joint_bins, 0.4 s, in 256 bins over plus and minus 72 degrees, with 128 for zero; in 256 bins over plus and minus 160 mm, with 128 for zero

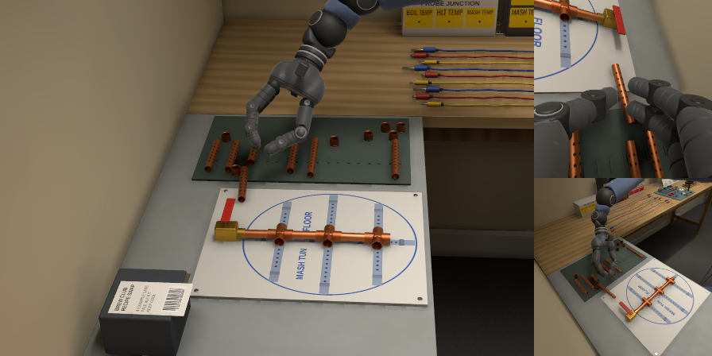R joints 92 44 -98 92 -38 30 126, 882 -70 86, 7 78 -62, 89 23 39, 9, tips 0 -17 177, 15 15 178, -15 15 178. Torso joints 551. Base. Camera -17 1129 913, 51 -68 -52, -82 -58 -5

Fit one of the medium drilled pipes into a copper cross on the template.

144 105 115 120 98 118 125 33 128 128 128 128 128 128 128 128 128 128 128 128 128
